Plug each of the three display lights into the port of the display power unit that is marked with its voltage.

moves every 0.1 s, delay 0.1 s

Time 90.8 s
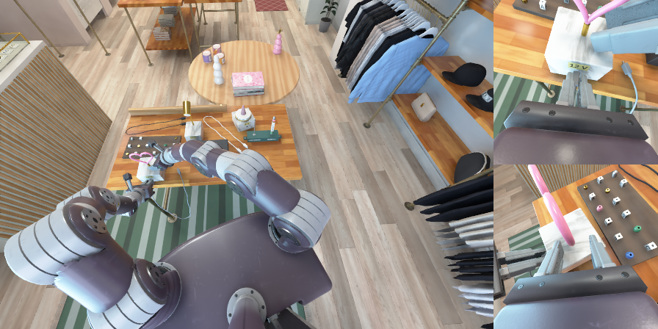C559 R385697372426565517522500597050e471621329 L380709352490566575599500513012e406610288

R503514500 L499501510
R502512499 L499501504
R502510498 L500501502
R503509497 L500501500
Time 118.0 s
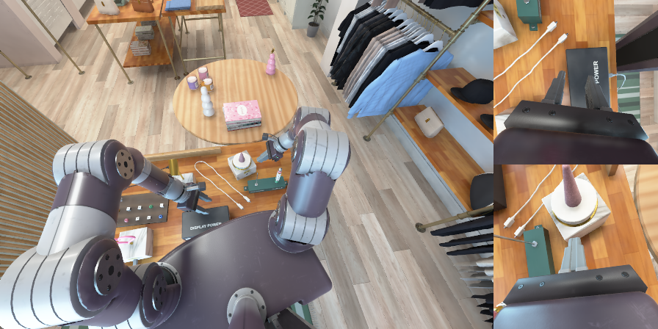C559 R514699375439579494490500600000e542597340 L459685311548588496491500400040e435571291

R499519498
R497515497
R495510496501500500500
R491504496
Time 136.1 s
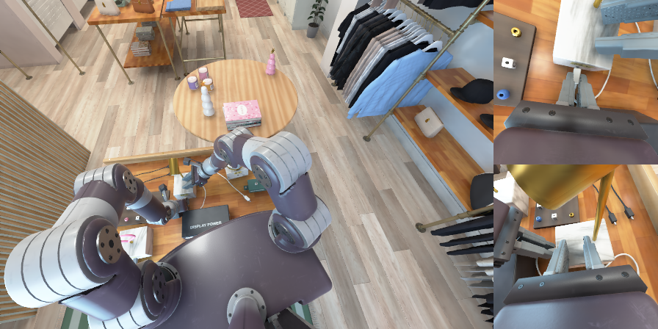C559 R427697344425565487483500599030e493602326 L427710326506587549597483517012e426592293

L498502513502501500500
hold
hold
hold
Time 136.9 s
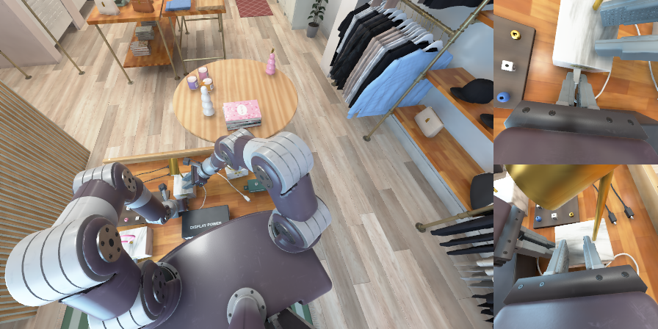C559 R427697343425565487483500599030e494603324 L427710326507587549597483516012e426592292

L501500498e501496497
hold
hold
R502508497500500498510 L501500498500500500518
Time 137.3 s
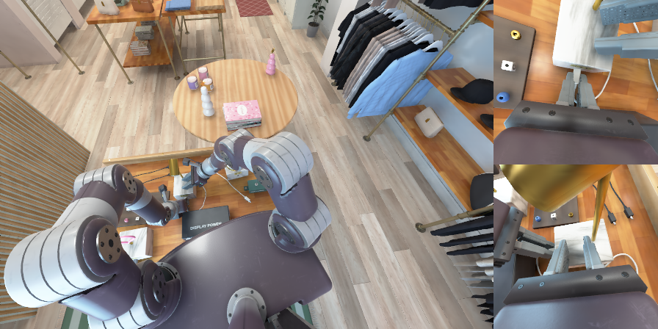C559 R427697343426566487483500599030e494603323 L427710325507586550597483516012e426593291

hold
hold
hold
R505505498
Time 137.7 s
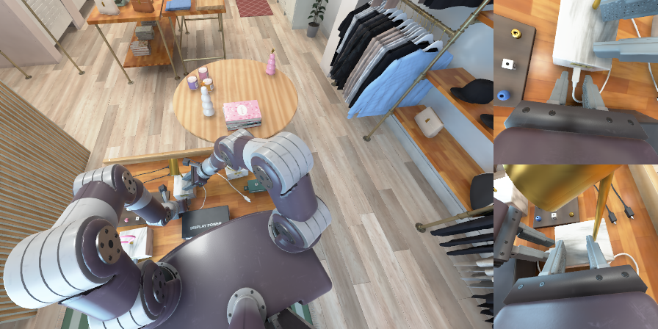C559 R427698343426566487483500599040e494602323 L427710325507586550597483516030e426592291

R512498499501499497500
R519492498502496496500 L500499500
R524487497503491495500 L500496499
R526491494503487493500 L500492498
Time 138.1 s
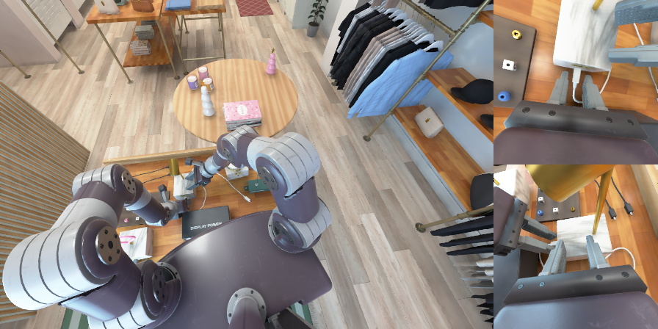C559 R433695342429569485479499598040e496599322 L428709325507586550597483516030e426592290

R524497493504484492500 L499489498
R520503492504482492500 L497486498
R518506492504481493500 L496484498
R517507492504481494500 L495483497
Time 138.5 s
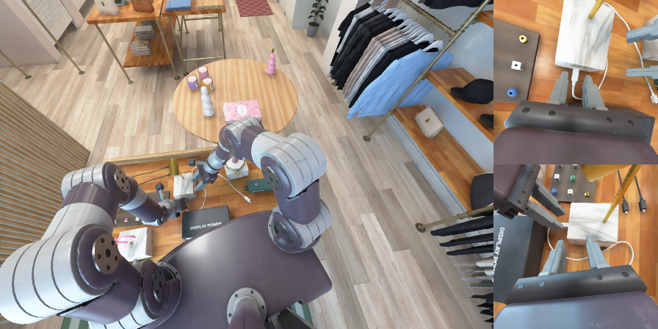C559 R442694339441577474457497590040e498593325 L427703324507586550597483516030e426587289

R517507492504481495500 L495484496
R517506493503481496500 L495483497
R518506494502481497500 L494484497
R518505495501481497500 L493485496501500500500
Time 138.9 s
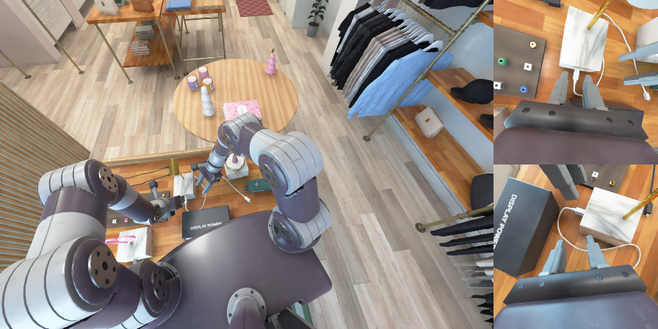C559 R448696337453581465437496577040e497592327 L425697323507586550597483516030e425580286

R518505496501481498500 L491485496
R518504495501480498500 L490486496
R519503495500480499500 L489487495
R518502497500481499500 L489487495
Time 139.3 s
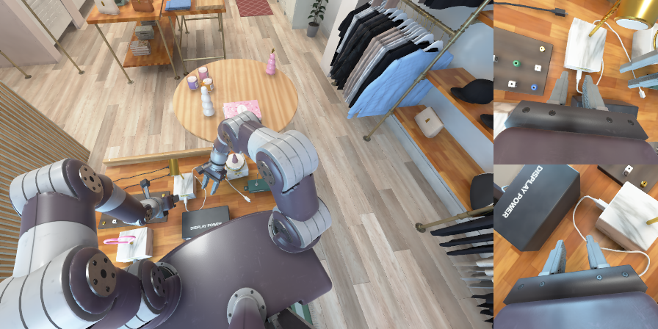C559 R456698335469583454415497553040e496593330 L420689321507586551597483516030e423574282

R519503497499481499500 L489486495
R519503496499480499500 L490486495
R520503496499480499500 L490487495
R519502497500481499500 L491488495
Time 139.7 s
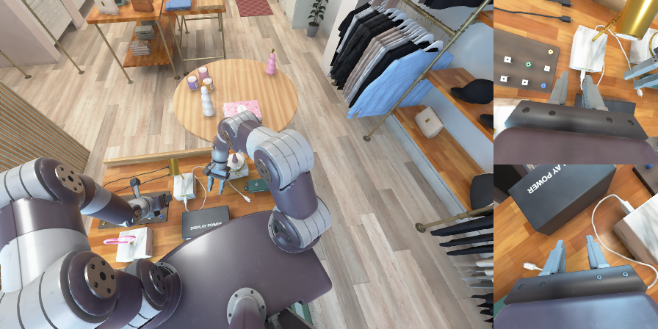C559 R463698334482583447405499531040e496595332 L416683319507586551597483516030e420568278

R520502496499481499500 L492489496499500500500
R519502496499481499500 L494492497
R519502497500480499500 L496494498
R520502497500480499500 L498496499
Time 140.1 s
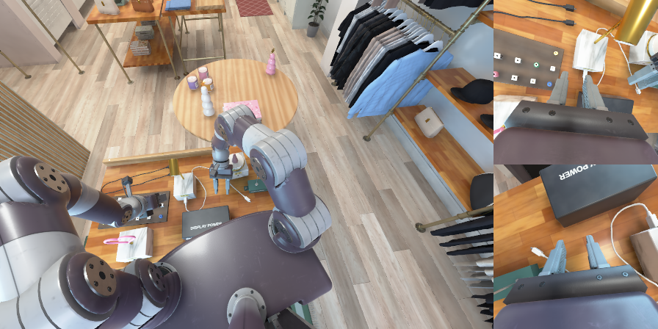C559 R472699333500582443400500500040e493594336 L412678318507586550597483516030e419563276

R520502496500480499500
R520503496500480499500
R519502497500481499500
R519502497500481499500
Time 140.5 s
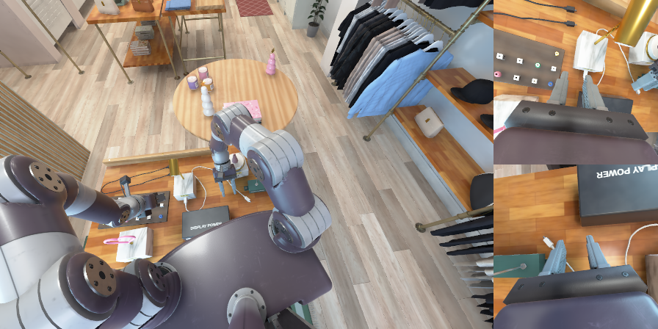C559 R481699331517582445404501471040e490593336 L412677318507586550597483516030e419562275

R519502497500480500500
R519503497500480500500
R519503497500481500500
R519503498500481500500
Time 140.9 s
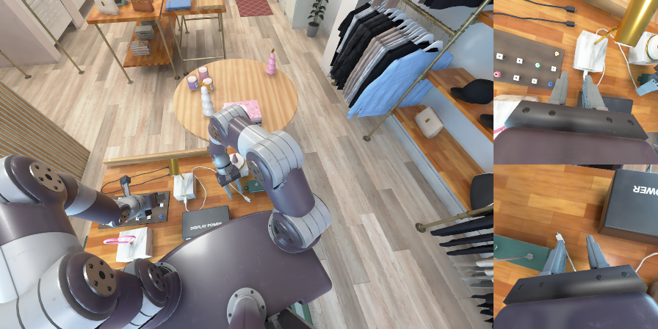C559 R488700330531582452416500446040e489592334 L412677318507586550597483516030e419562275

R519502499500480500500
R517502499500482500500
R514502499500484500500
R511502501500487500500
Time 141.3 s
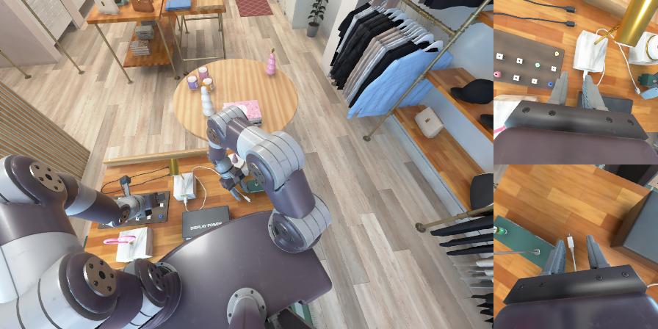C559 R496701330543582462433500425040e488591332 L412677318507586550597483516030e419562275

R508502503500490500500
R505502502500494499500
R502501501
hold
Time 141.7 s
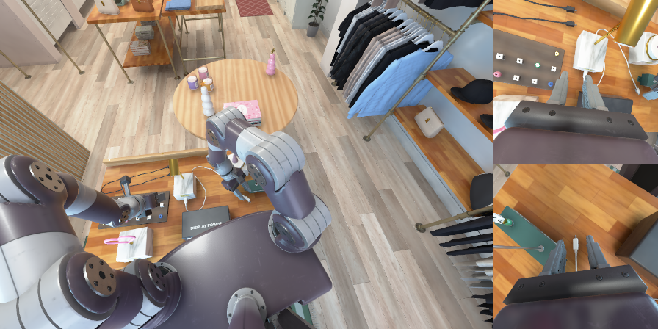C559 R498701331548582467443500418040e487591331 L412677318507586550597483516030e419562275

Re492489510
Re491489510
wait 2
R502509500500499501492
R503517500
R502523500501499501500
